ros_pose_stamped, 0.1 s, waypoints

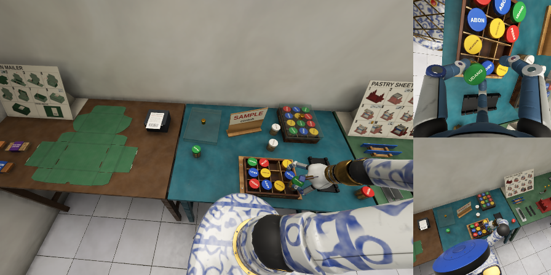R 312 -185 130, 27 31 -91, 94 -28 18, 55, tips 0 -33 147, 38 22 147, -26 16 147. Base. Camera 13 157 795, 58 5 -81, 8 -100 0
pose: {position: {x: 0.3124, y: -0.1855, z: 0.1303}, orientation: {x: -0.775, y: -0.597, z: -0.205, w: 0.039}}
gripper: {position: 0.0551}
thumb: {thumb_x: 0.0000, thumb_y: -0.0328, thumb_z: 0.1467}
index: {index_x: 0.0376, index_y: 0.0216, index_z: 0.1466}
middle: {middle_x: -0.0258, middle_y: 0.0163, middle_z: 0.1474}
base: {forward: 0.0000, left: 0.0000, turn_left: 0.000}

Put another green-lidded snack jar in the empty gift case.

pose: {position: {x: 0.3125, y: -0.1853, z: 0.0900}, orientation: {x: -0.777, y: -0.594, z: -0.207, w: 0.025}}
gripper: {position: 0.0403}
thumb: {thumb_x: 0.0000, thumb_y: -0.0252, thumb_z: 0.1447}
index: {index_x: 0.0384, index_y: 0.0217, index_z: 0.1465}
middle: {middle_x: -0.0188, middle_y: 0.0061, middle_z: 0.1442}
base: {forward: 0.0000, left: 0.0007, turn_left: 0.000}
